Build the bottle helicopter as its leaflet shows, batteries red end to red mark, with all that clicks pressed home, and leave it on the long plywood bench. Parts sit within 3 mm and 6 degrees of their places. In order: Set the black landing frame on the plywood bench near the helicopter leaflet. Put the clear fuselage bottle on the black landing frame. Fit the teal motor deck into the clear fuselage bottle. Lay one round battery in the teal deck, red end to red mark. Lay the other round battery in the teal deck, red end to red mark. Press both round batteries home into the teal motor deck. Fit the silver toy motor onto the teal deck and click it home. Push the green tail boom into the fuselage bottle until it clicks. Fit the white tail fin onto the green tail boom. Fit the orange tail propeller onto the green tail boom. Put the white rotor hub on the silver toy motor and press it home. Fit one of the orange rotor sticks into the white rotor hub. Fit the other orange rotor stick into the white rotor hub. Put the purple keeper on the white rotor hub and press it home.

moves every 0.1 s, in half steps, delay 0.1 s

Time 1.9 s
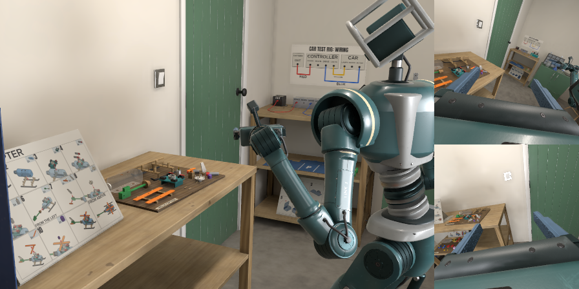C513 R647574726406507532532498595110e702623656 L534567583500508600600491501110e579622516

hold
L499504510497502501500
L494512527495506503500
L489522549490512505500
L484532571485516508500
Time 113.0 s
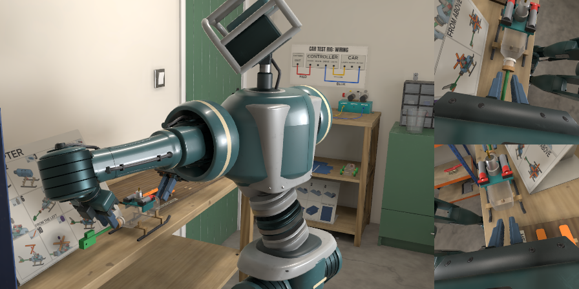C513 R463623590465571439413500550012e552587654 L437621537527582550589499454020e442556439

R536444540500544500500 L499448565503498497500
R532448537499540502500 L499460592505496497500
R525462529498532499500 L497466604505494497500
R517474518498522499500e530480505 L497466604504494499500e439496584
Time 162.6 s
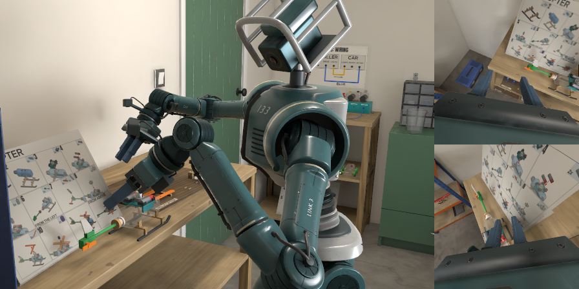C513 R437588575452572450427500569021e499566666 L454579470429568517523500597059e536594427

R502492515 L505488489
hold
R500500500
hold
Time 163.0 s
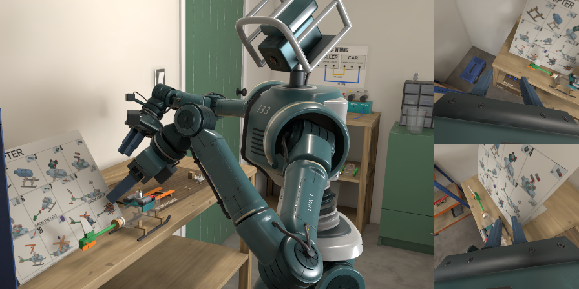C513 R437586579451572451429500571021e502565669 L456576467431570515521500598059e535590425

hold
B500501498
B500502488
B500504472
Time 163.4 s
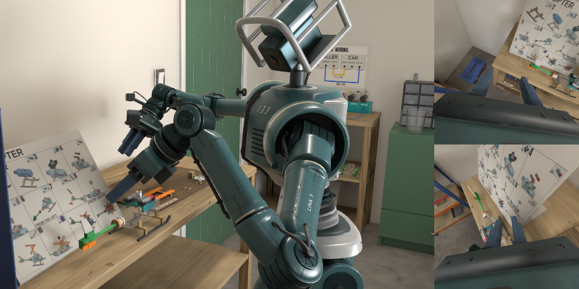C513 R437586580451572451429500571021e502565669 L456576467431570515521500598059e535590425

B499506457
B499508445
L500500500 B499510436
B500511430
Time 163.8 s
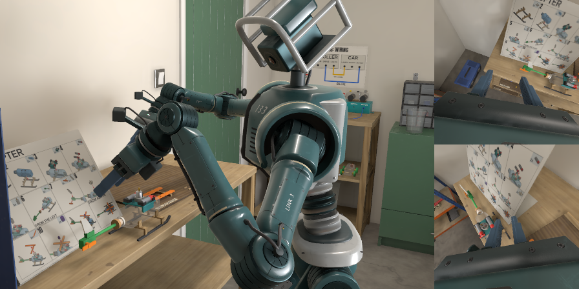C513 R442586592446572457438500579021e517565672 L447576478433570523533500595059e521590426

B500511428
B500510430
B499509436
B499508444
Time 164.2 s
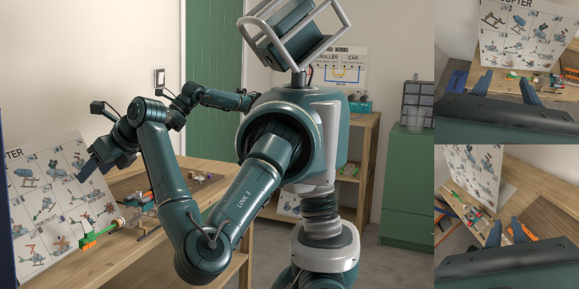C513 R454586611438572470456500590021e544565675 L434576499439570537552500585059e496590434

B499507456
B500505470
B500502485
hold
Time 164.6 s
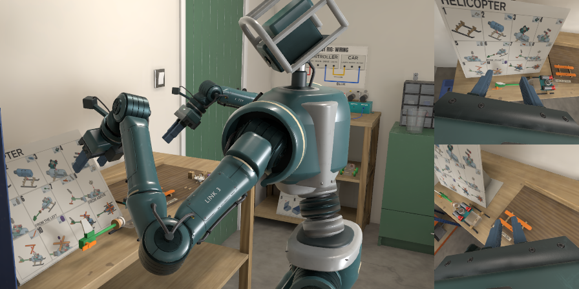C513 R464586623434572479469500595021e562565673 L429576514445570545563500578059e481590441

hold
hold
hold
hold
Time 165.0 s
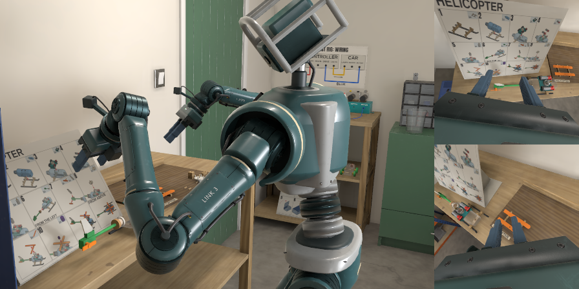C513 R464586623434572479470500595021e563565673 L429576515445570545564500577059e480590441

hold
hold
hold
hold
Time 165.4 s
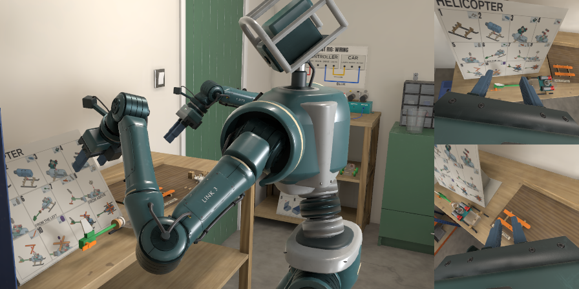C513 R464586623434572479470500595021e563565673 L429576515445570545564500577059e480590441

Re500508500
Re492532493
Re488548490
Re487550488
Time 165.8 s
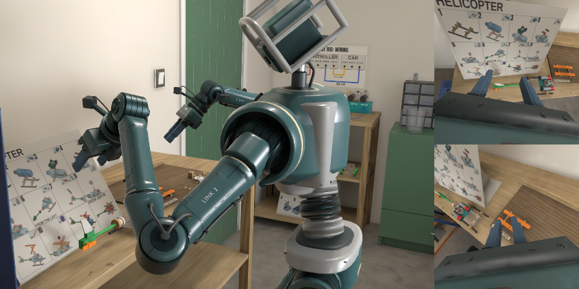C513 R464585623434572479470500595021e562567673 L429576515445570545564500577059e480590441

Re484552485
Re479558479
Re477560474
R498500499e474562469
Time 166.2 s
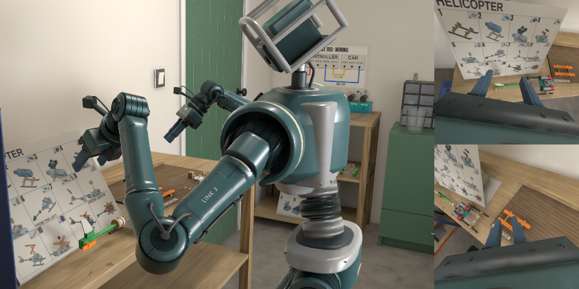C513 R464586623434572479469500595021e559579669 L429576515445570545564500577059e480590441

Re473560466
Re472558462
R500500500e477544468
Re488520484
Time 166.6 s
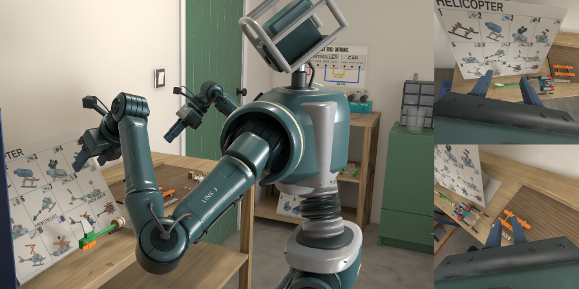C513 R464586623434572479469500595021e553592662 L429576515445570545564500577059e480590441

hold
hold
R509510511500502500530
R521522527500506500500
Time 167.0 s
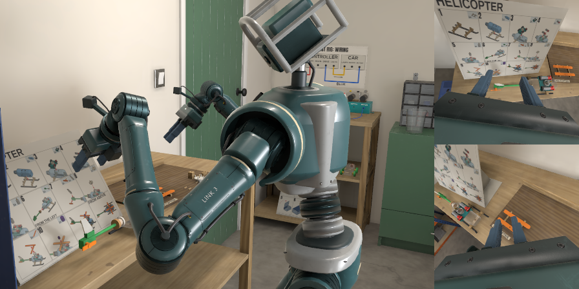C513 R464586624434572479470500595021e553595660 L429576515445570545564500577059e480590441

R532536545500510500500
R541546559501514498500
R550554570501516498500
R552558575501516498500e606502503
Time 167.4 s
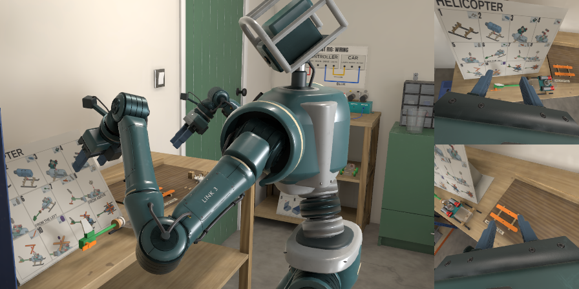C513 R470593632433573484476500597051e565596662 L429576515445570545564500577059e480590441

R554560577501516498500e604498496
R554560577501518498500e600490493
R554560577501518498500e593488489
R554560575501516498500e581492483
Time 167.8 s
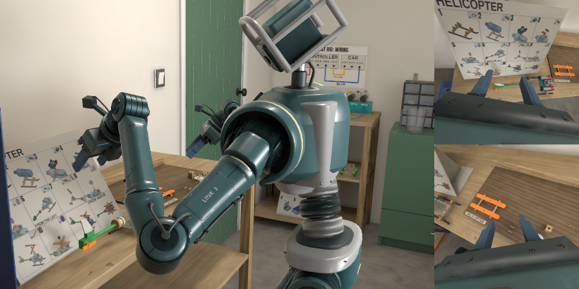C513 R482605649432573492489500599051e587595662 L429576515445570545564500577059e480590441

R550556568501514498500
R542548559501514498500
R530534545501510498500
R520524529501508498500
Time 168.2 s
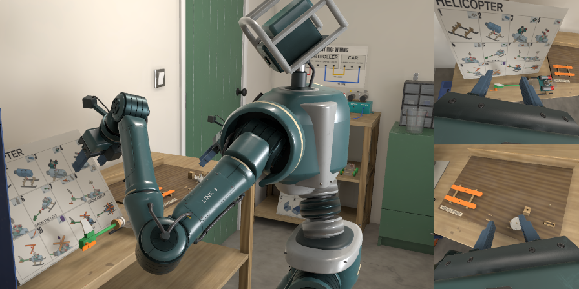C513 R493617664433574500500500600051e602594658 L429576515445570545564500577059e480590441

R510512514
hold
R500500500
hold
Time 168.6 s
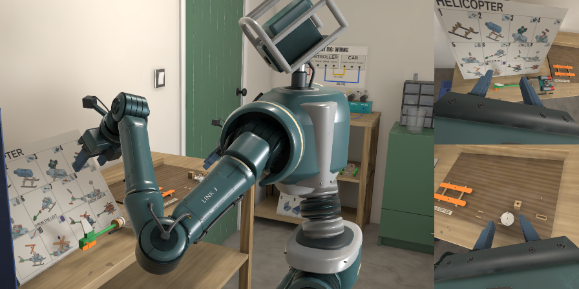C513 R495620668433574502504500600051e605595657 L429576515445570545564500577059e480590441

hold
R490510499
R479520500
R472530502
R470534501
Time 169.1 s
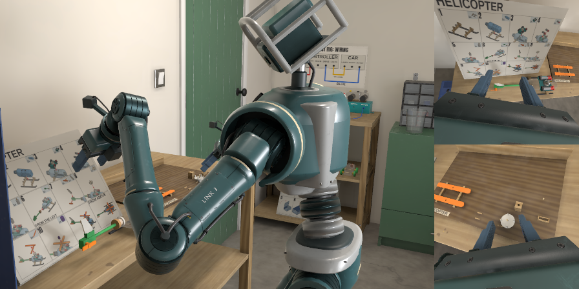C513 R492623668433574502504500600051e603596657 L429576515445570545564500577059e480590441

R477534499499502502500
R487530500
R496526501
R500524500
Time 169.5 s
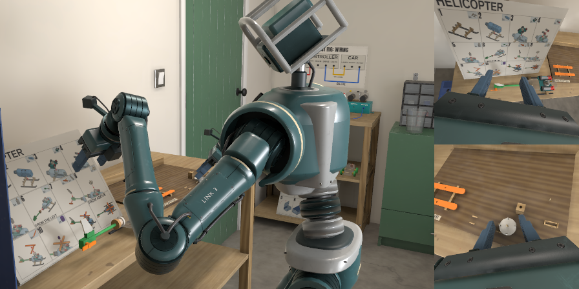C513 R488630668433574503504500600051e599600656 L429576515445570545564500577059e480590441

hold
hold
R500500500
R500500500500500500460
R500500500500500500460
